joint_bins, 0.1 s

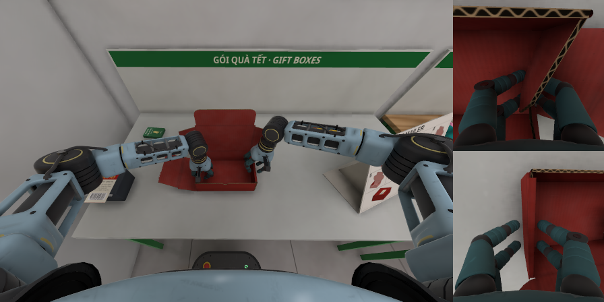R joints 80 40 -99 96 86 -67 -34, 472 -118 67, -1 17 -99, -1 99 17, 25, tips 19 -20 131, 19 21 131, -19 21 131, -19 -20 131. L joints 67 31 -93 92 67 -76 -25, 466 106 16, 5 2 -100, -1 100 2, 0, tips 17 3 128, 19 -10 128, -19 -3 127, -19 11 127. Torso joints 725. Base. Head 0 52. Camera 127 0 619, 62 0 -79, 0 -100 0

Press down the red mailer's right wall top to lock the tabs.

128 128 128 128 128 128 128 57 128 128 128 128 128 128 128 128 128 128 128 128 128 128 128 128 128 128 128 1 128 128 128 128 128 128 128 128 128 128 128 128 128 128 128 128 128 128
